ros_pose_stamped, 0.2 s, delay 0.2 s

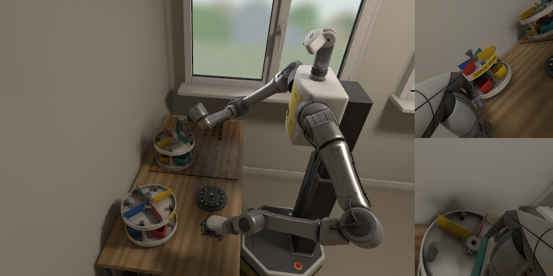R 676 -101 205, 10 6 -99, 68 -74 2, 61, tips 10 -1 134, 15 103 136, 7 48 68, -11 46 60. L 440 477 147, 20 -5 -98, -94 27 -21, 12, tips 16 -31 122, 18 -72 124, 7 -47 80, -11 -43 71. Base. Camera 394 1145 1129, 9 -80 -59, -99 -12 2
right_pose: {position: {x: 0.6758, y: -0.1007, z: 0.2050}, orientation: {x: -0.930, y: -0.362, z: -0.059, w: 0.011}}
right_gripper: {position: 0.0606}
right_thumb: {thumb_x: 0.0101, thumb_y: -0.0012, thumb_z: 0.1343}
right_index: {index_x: 0.0153, index_y: 0.1030, index_z: 0.1364}
right_middle: {middle_x: 0.0066, middle_y: 0.0483, middle_z: 0.0676}
right_ring: {ring_x: -0.0109, ring_y: 0.0463, ring_z: 0.0601}
left_pose: {position: {x: 0.4402, y: 0.4768, z: 0.1470}, orientation: {x: -0.600, y: 0.793, z: -0.083, w: 0.065}}
left_gripper: {position: 0.0124}
left_thumb: {thumb_x: 0.0165, thumb_y: -0.0309, thumb_z: 0.1218}
left_index: {index_x: 0.0178, index_y: -0.0718, index_z: 0.1238}
left_middle: {middle_x: 0.0066, middle_y: -0.0471, middle_z: 0.0800}
left_ring: {ring_x: -0.0107, ring_y: -0.0434, ring_z: 0.0712}
base: {forward: 0.0000, left: 0.0000, turn_left: 0.000}

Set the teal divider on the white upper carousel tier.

right_pose: {position: {x: 0.6811, y: -0.0835, z: 0.1937}, orientation: {x: -0.936, y: -0.347, z: -0.061, w: 0.012}}
right_gripper: {position: 0.0452}
right_thumb: {thumb_x: 0.0121, thumb_y: 0.0217, thumb_z: 0.1353}
right_index: {index_x: 0.0159, index_y: 0.0825, index_z: 0.1385}
right_middle: {middle_x: 0.0066, middle_y: 0.0483, middle_z: 0.0675}
right_ring: {ring_x: -0.0108, ring_y: 0.0460, ring_z: 0.0602}
left_pose: {position: {x: 0.4399, y: 0.4761, z: 0.1476}, orientation: {x: -0.599, y: 0.793, z: -0.083, w: 0.066}}
left_gripper: {position: 0.0118}
left_thumb: {thumb_x: 0.0162, thumb_y: -0.0301, thumb_z: 0.1218}
left_index: {index_x: 0.0178, index_y: -0.0715, index_z: 0.1237}
left_middle: {middle_x: 0.0064, middle_y: -0.0477, middle_z: 0.0796}
left_ring: {ring_x: -0.0107, ring_y: -0.0432, ring_z: 0.0710}
base: {forward: -0.0001, left: 0.0001, turn_left: 0.000}
